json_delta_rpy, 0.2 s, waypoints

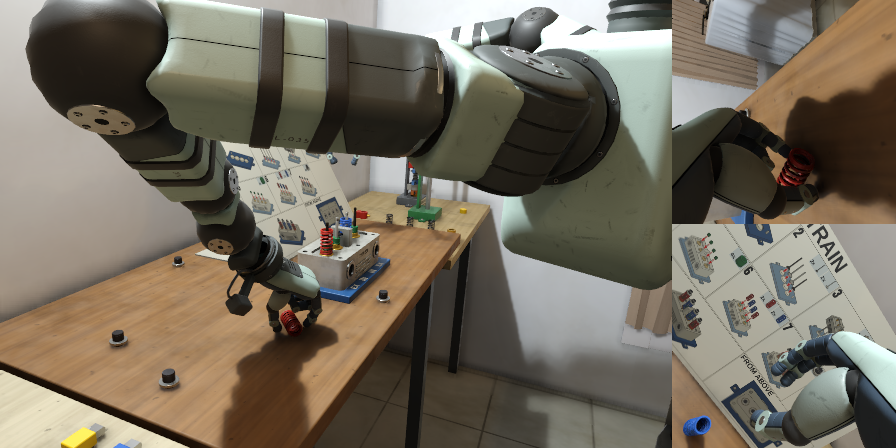R 662 -151 191, 0 0 -100, 86 52 0, 34, tips 12 16 104, 20 63 105, 5 63 105, -8 34 55. L 378 202 16, 32 -12 -94, 36 93 0, 19, tips 13 -17 105, 13 -61 105, 5 -37 62, -8 -34 56. Base. Camera -137 584 350, 72 -64 -27, -66 -75 3

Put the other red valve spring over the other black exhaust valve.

{"right": {"position": {"x": 0.0, "y": 0.0, "z": -0.1}, "thumb": {"thumb_x": 0.2, "thumb_y": 0.5, "thumb_z": 0.1}, "index": {"index_x": 0.0, "index_y": 0.1, "index_z": 0.0}, "middle": {"middle_x": 0.0, "middle_y": 0.1, "middle_z": 0.0}, "ring": {"ring_x": 0.0, "ring_y": 0.0, "ring_z": 0.1}}, "left": {"position": {"x": 0.1, "y": 0.0, "z": 0.1}, "grip": 0.16, "thumb": {"thumb_x": 0.0, "thumb_y": -5.0, "thumb_z": 0.0}, "index": {"index_x": 0.0, "index_y": 5.0, "index_z": 0.0}, "middle": {"middle_x": 0.0, "middle_y": -0.3, "middle_z": 0.7}, "ring": {"ring_x": 0.0, "ring_y": 0.0, "ring_z": -0.7}}}
